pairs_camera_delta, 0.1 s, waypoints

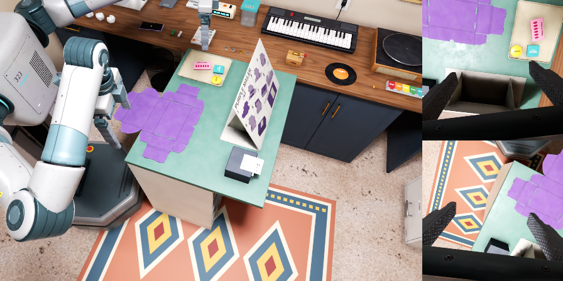R -263 -47 794, -1 50 86, 5 -86 50, 128. L -19 -417 1076, -1 50 86, 5 -86 50, 128. Base. Camera 1101, 1 -50 -86

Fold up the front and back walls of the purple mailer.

R: position x=+0 y=+0 z=+0 | L: position x=+0 y=+0 z=+0 rotation rx=+0.0 ry=+0.1 rz=-0.1 | base forward=+7 left=+83 turn_left=-7.7
